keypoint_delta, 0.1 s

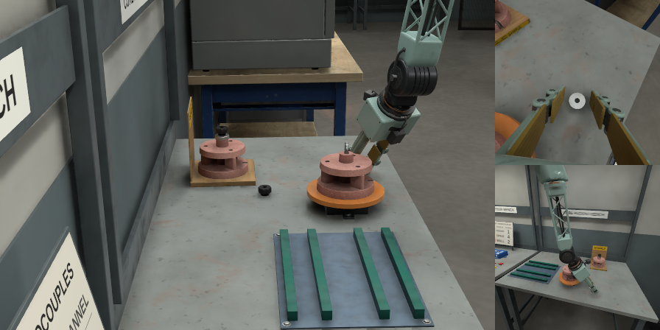R 277 656 1748, -27 82 50, 88 -1 48, 58. Base. Camera 683, -1 35 94, 100 2 0

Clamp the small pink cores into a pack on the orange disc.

R501500500527501515471501485
